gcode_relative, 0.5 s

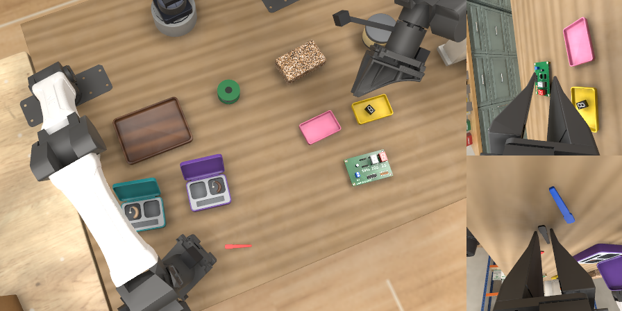R 524 -226 894, -11 48 -87, -96 -26 -2, 16. L 379 225 999, 51 -63 -59, -50 34 -80, 22. Camera 570 -152 1817, -22 12 -97, 47 88 0

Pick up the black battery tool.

T1 G91 G1 X-1.5 Y-0.2 Z0.0 A0.0 B0.2 C-0.1 S4.2
